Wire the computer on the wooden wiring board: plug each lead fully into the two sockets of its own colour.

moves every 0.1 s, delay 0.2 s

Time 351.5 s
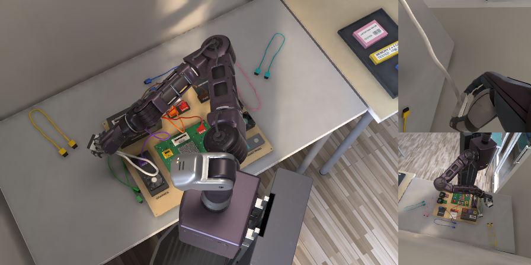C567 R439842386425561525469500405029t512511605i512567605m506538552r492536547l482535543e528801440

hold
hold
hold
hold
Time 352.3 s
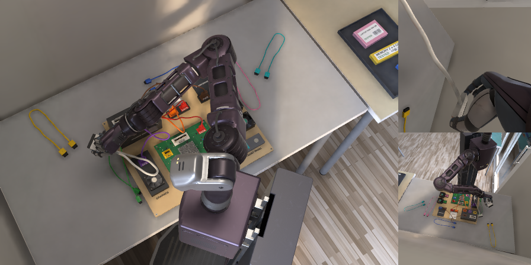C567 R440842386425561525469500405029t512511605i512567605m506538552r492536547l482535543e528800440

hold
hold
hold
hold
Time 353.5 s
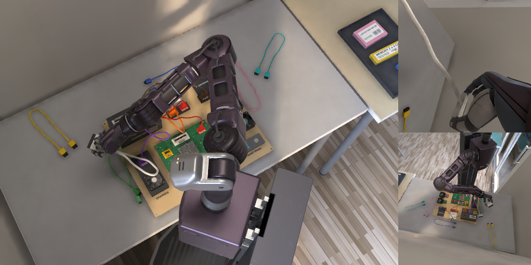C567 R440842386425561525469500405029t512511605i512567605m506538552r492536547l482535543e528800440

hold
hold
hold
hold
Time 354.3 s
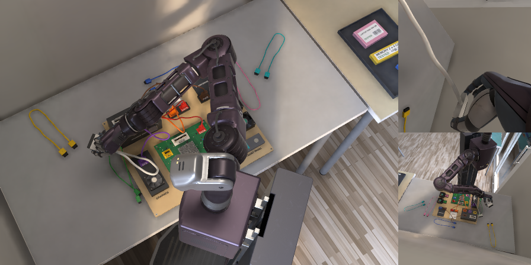C567 R440842386425562525468500405029t510511604i512567605m506538552r492536547l482535543e528800440

R494504489496512490500
R494504488495513489500
R494503488494512490500
R495503489494512490500
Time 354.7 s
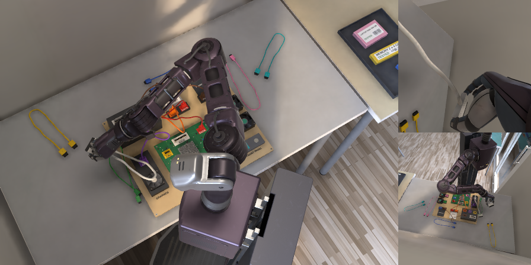C567 R438844382440573532453500412029t511510604i512567605m506538552r492536547l482535543e518804438

R495503489494513490500
R494504489493513490500
R494504490493512491500
R494503490492512492500
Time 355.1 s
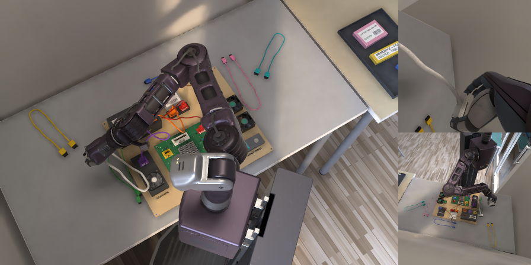C567 R436846379455583534439500420029t511510604i512567605m506538552r492536547l482535543e511806436

R494503490492512492500
R495503490492512492500
R495503491493511493500
R497503492494509495500
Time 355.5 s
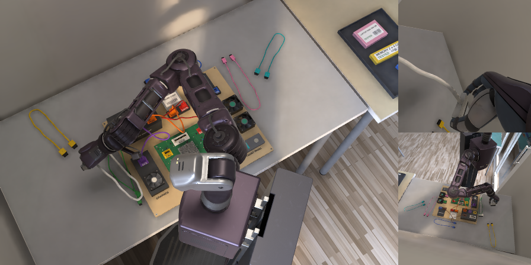C567 R434848375472591531426500432029t511510604i512567605m506538552r492536547l482535543e503809433

R498502494495506497500
R499501497497503498500
hold
R500499498
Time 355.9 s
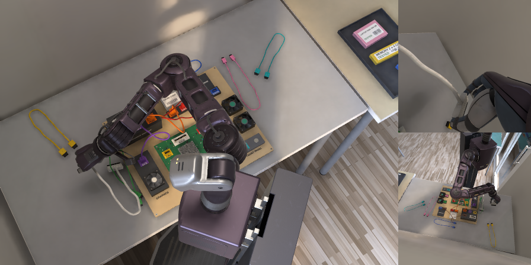C567 R433849373481595526419500441029t511510604i512567605m506538552r492536547l482535543e498811430

hold
hold
hold
hold
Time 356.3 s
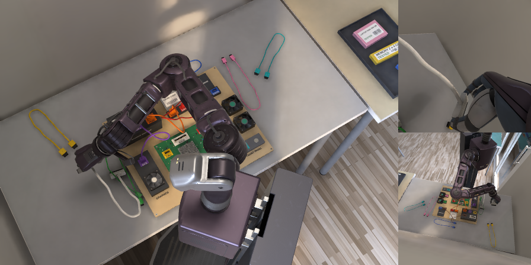C567 R433849372482595525419500441029t511510604i512567605m506538552r492536547l482535543e498811430

hold
Rt504523496
hold
hold
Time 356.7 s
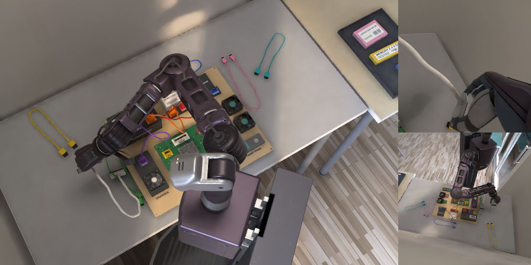C567 R433849372482595525419500441029t511510604i512567605m506538552r492536547l482535543e498811430

hold
Rt501523496
R500500502499501499500
R500502513495501497500
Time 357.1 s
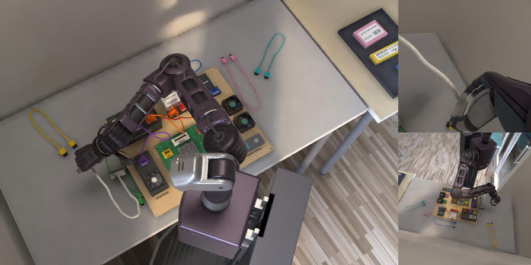C567 R433849372482595525419500441029t513510605i512567605m506538552r492536547l482535543e498811430

R500503525491501494500
R501503538488501491500
R503503547485501490500
R506503549484501490500
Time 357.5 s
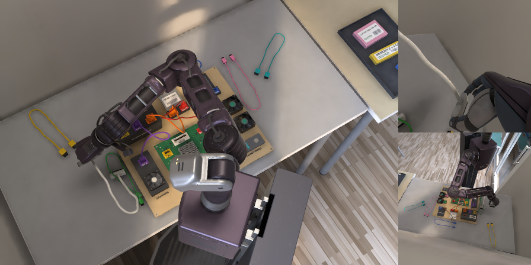C567 R433850382490598515418501442029t513511605i512567605m506538552r492536547l482535543e506808434

R509503549483502490500
R512504547483502489500
R514505546483502489500
R517507544482501488500
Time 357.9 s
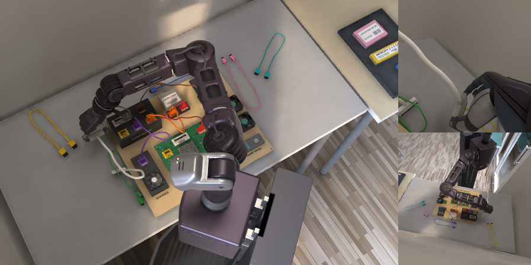C567 R436852400503600494417499444029t513511605i512567605m506538552r492536547l482535543e515804437

R518510540481501488500
R518513533481501488500
R516516526482501488500e490509495
R514519519483501488500
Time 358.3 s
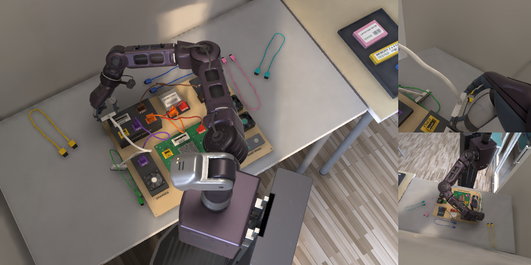C567 R444855417519593468416499446029t512511605i512567605m506538552r492536547l482535543e519806438

R511521513485501490500t500523496
R508522506491501494500
R505519502
R503511500
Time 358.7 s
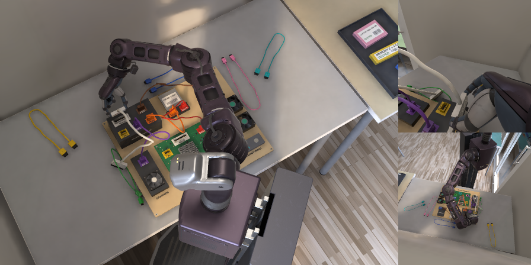C567 R450864425532578446415499448029t511511605i512567605m506538552r492536547l482535543e512812434

hold
hold
Rt503522496
hold
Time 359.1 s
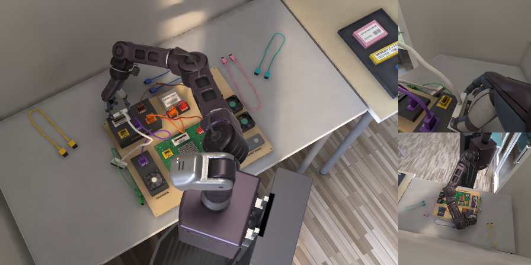C567 R450867425532578446415499448029t511511604i512567605m506538552r492536547l482535543e511814434

hold
R500500498499500499500
R499502496496501496500e488494499
R499504495493502494500e480487499
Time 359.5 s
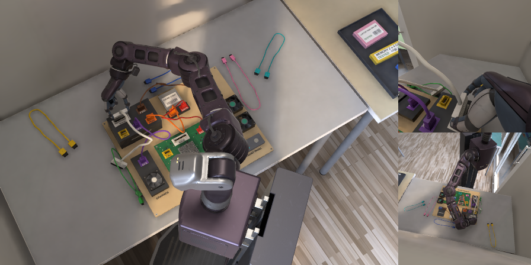C567 R450867425532578447415499448029t511511605i512567605m506538552r492536547l482535543e511814434

R499502498495502495500e484489499
hold
hold
hold
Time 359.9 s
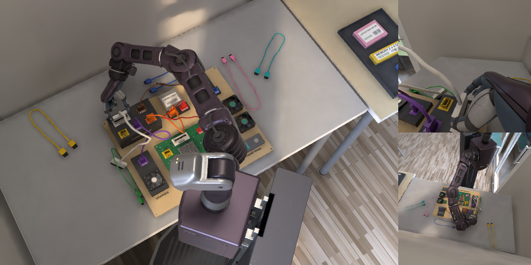C567 R450868424536572440413501450029t511511605i512567605m506538552r492536547l482535543e505810433

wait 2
R501500498
hold
R501499498
hold
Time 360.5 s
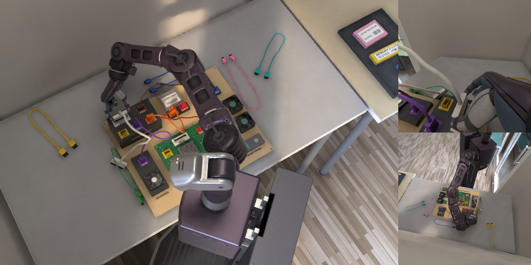C567 R450868424536572440413502450029t511511605i512567605m506538552r492536547l482535543e505810433

hold
R500500498499499499500e492496498
R500501499498499499500e486492497
R499503500e487494496
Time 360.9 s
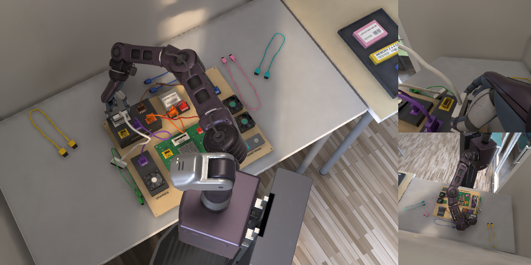C567 R450869423536571440414502450029t511511605i512567605m506538552r492536547l482535543e505810433

R500505501e492499496
hold
R501501499
hold
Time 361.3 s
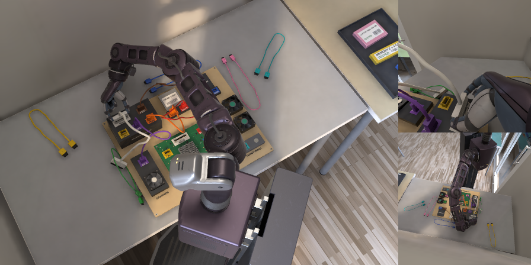C567 R450870424537571439414501449029t512511605i512567605m506538552r492536547l482535543e501808432

hold
hold
R501500499505500503500
R501501499510500506500
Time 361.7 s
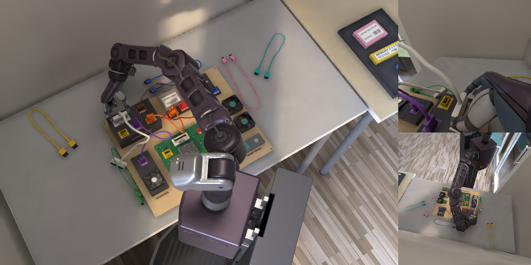C567 R450870424537571439414501449029t512511605i512567605m506538552r492536547l482535543e500808432

R501501499513500508500e524492511
R501501499513499508500
R501501499513499508500
R501501499513500507500
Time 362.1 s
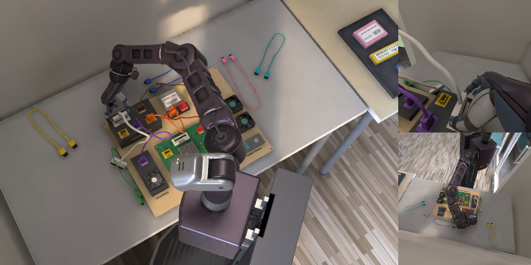C567 R450871424531581450414501449029t513511605i513567605m506538552r492536547l482535543e506805435

R501501499513500507500
R501501499513500507500
R502501498513500507500
R502501498512500507500
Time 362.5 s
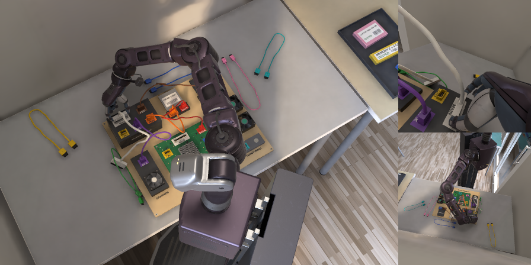C567 R450871424522591466414501448029t514511605i513567605m506538552r492536547l482535543e514801438

R501502499507500505500
R500502500503500502500
R500502501
Rt498522496i502477495
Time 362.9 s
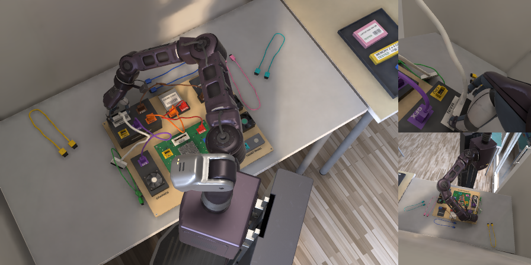C567 R450870424514597478414501448029t514511605i513568605m506538552r492536547l482535543e520798439

Rt499526494i503473493
Rt500537488i504463487m500500501
R500503502t500538487i504462486
R500503502t500539487i503461485
hold
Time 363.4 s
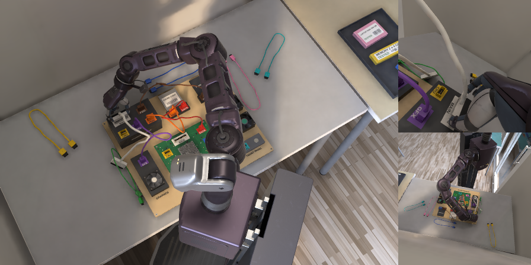C567 R450870424514597478414501448029t514511604i514567605m506538552r492536547l482535543e520798439

hold
hold
R500503502
R499504502
R499504502
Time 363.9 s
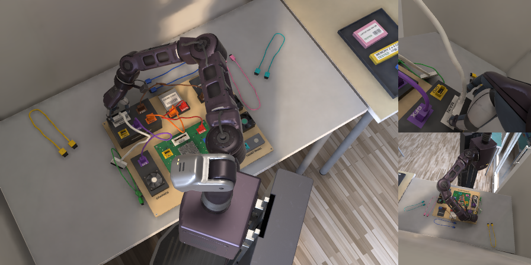C567 R450871424514597478414501449028t514512605i515568606m506538553r492536547l482535543e520798439

R499504502
hold
Rt501538487m500500499
hold
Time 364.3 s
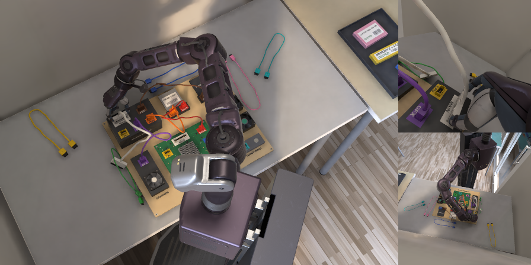C567 R450871424514597478414501449028t514512605i516568606m506538553r492536547l482535543e520798439

hold
hold
hold
R500505501
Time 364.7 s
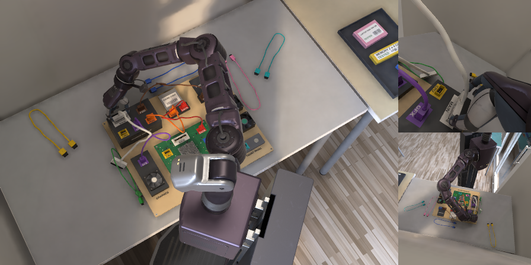C567 R450871424514597478414501448028t514512605i516568606m506538552r492536547l482535543e520798439

R500507501
R500509502
R500510502
hold
Rt502539486
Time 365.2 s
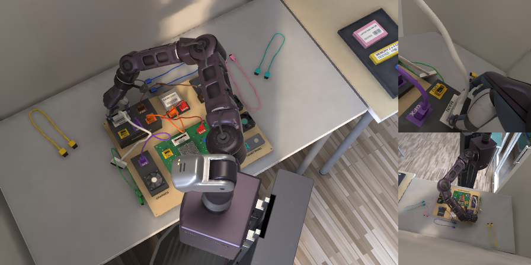C567 R450871425513597478414500448028t514512605i516568605m506538552r492536547l482535543e520799439

hold
hold
R500508501
R500509501
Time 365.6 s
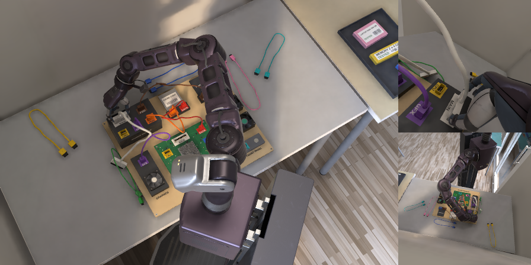C567 R450872425514597478414500448028t515513604i516568605m506538552r492536547l482535543e519799439

R500510501
R499512501
hold
hold
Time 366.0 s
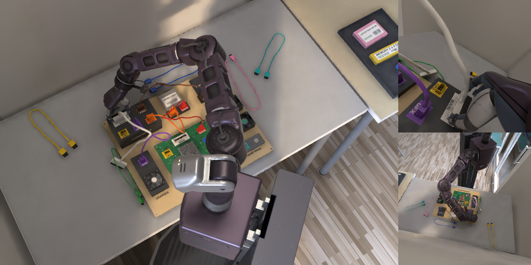C567 R450873425513597478414500448028t516513604i516568605m506538552r492536547l482535543e519800439

hold
R500512501
hold
R500510500
R501503500
R501496499
R501496499
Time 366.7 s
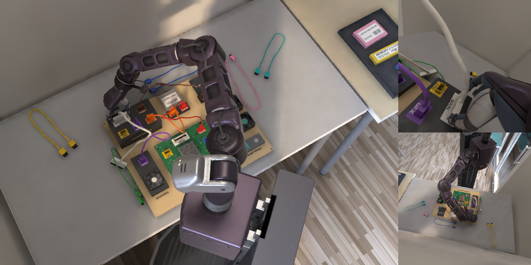C567 R450873425513597478414500448028t516513604i516568605m506538552r492536547l482535543e519800439

hold
R500497499
hold
Rt502529492i501468492
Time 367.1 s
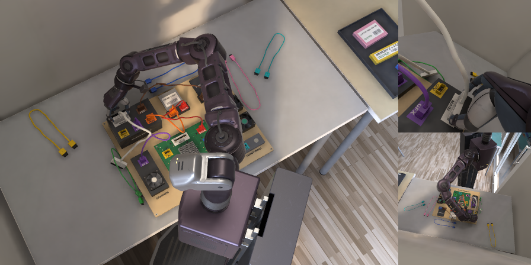C567 R450872424514597478414501448028t514513604i515568605m506538552r492536547l482535543e520799439

R501498499501500501500t501510499i500489499
R501497499502500501500t500499500i500501500
R500488501t500497500i501503500
R499477502t500495500i501504500
R499465501t500484499i500513500m500499504r500498502l500499503
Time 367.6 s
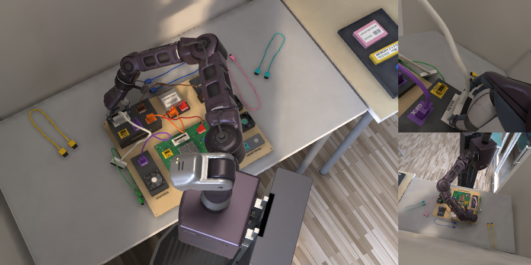C567 R450872424513597479414501448030t514512605i514570605m506538552r492536547l482535543e521799439

R500460499t499488500i499509500m500498506r500497503
R500466498t499493500i498503500m500499507r500498505l501498504
R500476498t499500500m500500505l500500502
R500488499i499498500m500500504r500500503l500500501
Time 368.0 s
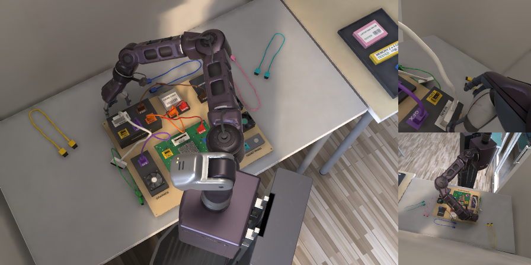C567 R450859425513597480414501449047t514500604i515581606m506537556r492534549l481534545e524794440

Rl500500501
R500499499r500500502
Rl500500501
R500498498t500506500i500495500m499500501r500500502l501499502
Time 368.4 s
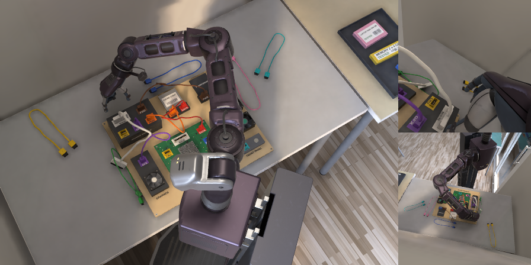C567 R450853425513597480414501449045t513500604i513579606m506536562r492533553l482534548e526792440

R500489498501498500500t500512500i500489500
R500480498501494500500t500512500i500489500
R500482495500485500500t500511500i500490500e490493500
R500492493500477500500t500509500i500489500
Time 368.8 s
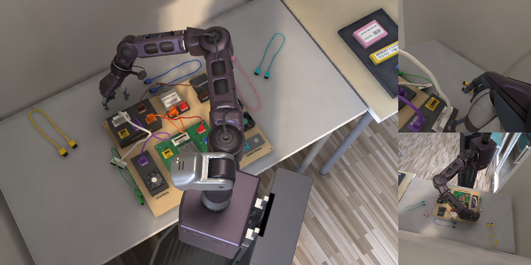C567 R450850425514597481415501447034t513507605i513571606m505536562r492533555l482533550e526792440

R499498490500472500500t500509500i500488500
R500500488500471499500t500508500i500494500
R501500486500471499500t500502500i500497499
R501500484500472500500t500504499i500493498m500500499e473497495
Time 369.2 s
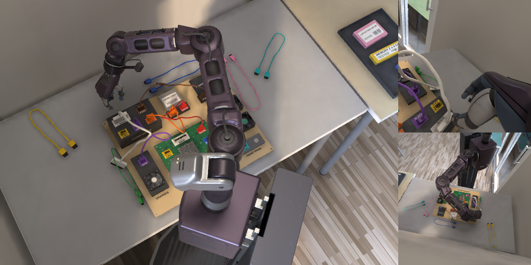C567 R450846422520597487442501419015t513519605i513558606m505536562r492533555l482533550e516791439

R501500481500472500500t500503500i500497500m500501500e474491494
R502500479501471500500t500503499i500497499
R502500476501471500500t500507499i500494499m500500498r500501498l500501499
R502500474500471499500t500501500i500499500m501500500r500501500l500501500
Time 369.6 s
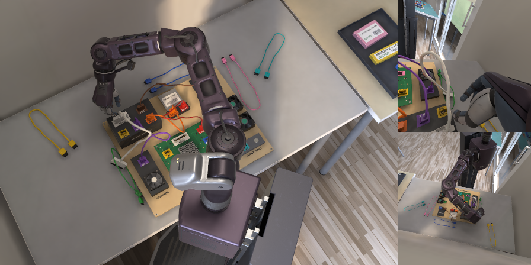C567 R450847416523597495474501403010t513523604i513554605m505536562r492533555l482533550e508789438

R503499471500472499500t500504499i500496499m500500499r500500499l500500499e469472485
R503500467500472500500t500498501i500504501m500500502r500500501l500500501e472477484
R504505460500473501500m500500501e473488484
R505513456500476500500i499504501l500500501e473500484
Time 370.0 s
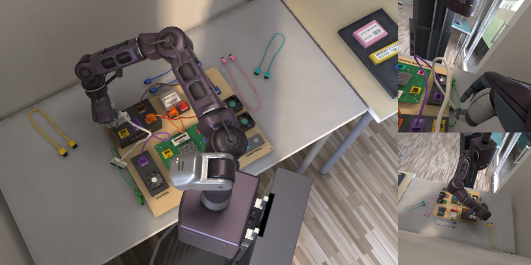C567 R451847404523597507521502402005t513526604i513551604m505537561r492534555l482533549e494779431

R504530467500485500500e477514487
R502547481500493501500e482524490
R501554492e486530492
R500550498e489530492
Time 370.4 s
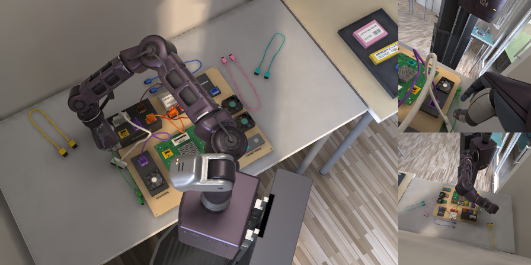C567 R453856391521597512543502410009t513524605i513554605m505537562r492534555l482533550e485780426

R500539499
R500529499
R501516499
R501505499
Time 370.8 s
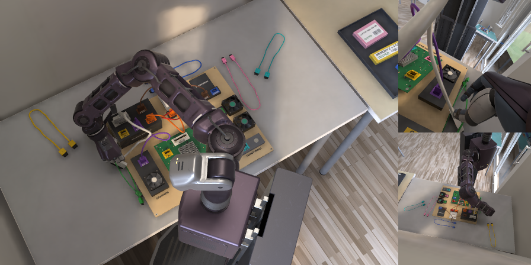C567 R452876390520597512544502410009t513524605i513554605m505537562r492534555l482533550e480794422

hold
hold
hold
hold
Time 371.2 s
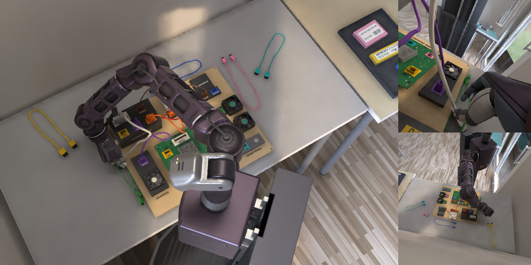C567 R453878390520597512544502410009t513524605i513554605m505537562r492534555l482533550e480795422

R500499500
hold
R500499499
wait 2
R500508499
R500516499
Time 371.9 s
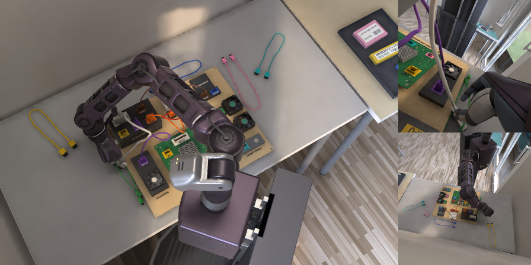C567 R452878390520597512544502410009t513524605i513554605m505537562r492534555l482533550e480795422

R501518500
R501514499
R500509499
R500505499
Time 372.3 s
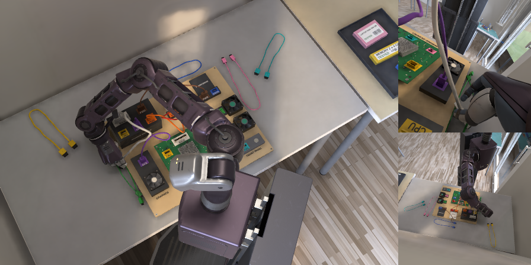C567 R452883391520597512544502410009t513524605i513554605m505537562r492534555l482533550e479799421

hold
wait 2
Rt500506500i501496500
hold
Ri501496500
